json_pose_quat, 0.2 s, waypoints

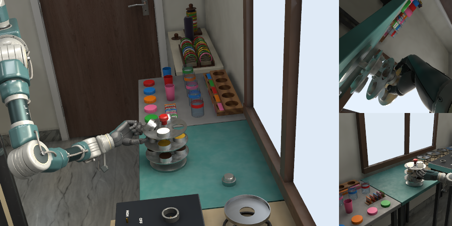R 471 -221 922, 85 -52 9, 52 85 3, 36, tips 15 12 124, 15 81 125, 7 43 74, -10 40 66, -21 39 60. Base. Camera 125 -1631 1745, 26 85 -46, 94 -34 -9
{"arm": {"position": [0.471, -0.221, 0.922], "rotation": [0.713, 0.195, 0.646, -0.191], "gripper": 0.036, "thumb": [0.015, 0.012, 0.124], "index": [0.015, 0.081, 0.125], "middle": [0.007, 0.043, 0.074], "ring": [-0.010, 0.040, 0.066], "little": [-0.021, 0.039, 0.060]}, "base": [0.000, 0.000, 0.000]}

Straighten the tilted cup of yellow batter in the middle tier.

{"arm": {"position": [0.475, -0.225, 0.921], "rotation": [0.695, 0.198, 0.671, -0.166], "index": [0.015, 0.082, 0.125]}}
